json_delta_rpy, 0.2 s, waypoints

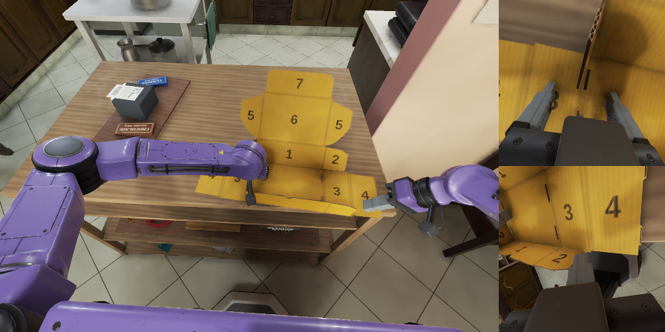R 403 -304 884, 13 55 -82, -3 -83 -56, 0. L 515 22 839, 41 -3 -91, -7 -100 0, 76. Base. Head 3 55. Camera 118 4 1453, 57 3 -82, 6 -100 0

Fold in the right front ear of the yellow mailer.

{"right": {"position": {"x": -38.4, "y": 17.5, "z": -18.6}, "rotation": {"roll": 5.5, "pitch": 3.3, "yaw": 0.7}}, "left": {"position": {"x": -1.7, "y": 0.1, "z": -16.2}, "rotation": {"roll": -0.1, "pitch": -1.1, "yaw": -0.3}}, "base": {"forward": -0.1, "left": 0.0, "turn_left": 0.0}}
